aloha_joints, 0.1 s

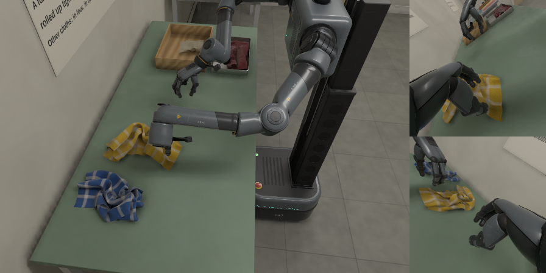R joints 80 34 -96 105 27 -54 99, 549 129 125, 9 17 -98, 93 33 14, 34, tips 17 22 123, 26 72 125, 6 72 125, -13 40 67. L joints 33 55 -15 67 98 -86 -77, 588 400 90, 3 -8 -100, -24 97 -8, 52, tips 17 -12 123, 27 -82 125, 6 -81 125, -13 -40 67. Torso joints 668. Base. Camera 391 1151 963, 5 -68 -73, -100 -8 1
[0.569, 0.967, -0.262, 1.171, 1.710, -1.500, -1.337, 0.55, 0.017, -0.012, 0.123, 0.027, -0.082, 0.125, 0.006, -0.081, 0.125, -0.013, -0.040, 0.067, 1.392, 0.588, -1.669, 1.834, 0.476, -0.943, 1.720, 0.35, 0.017, 0.022, 0.123, 0.026, 0.072, 0.125, 0.006, 0.072, 0.125, -0.013, 0.040, 0.067, 0.668, 0.000, 0.000, 0.000]

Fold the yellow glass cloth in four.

[0.604, 0.920, -0.292, 1.056, 1.682, -1.508, -1.442, 0.54, 0.017, -0.013, 0.123, 0.027, -0.081, 0.125, 0.006, -0.081, 0.125, -0.013, -0.040, 0.067, 1.392, 0.588, -1.669, 1.835, 0.476, -0.943, 1.720, 0.36, 0.017, 0.021, 0.124, 0.026, 0.072, 0.125, 0.006, 0.072, 0.125, -0.013, 0.040, 0.067, 0.668, 0.000, 0.000, 0.000]
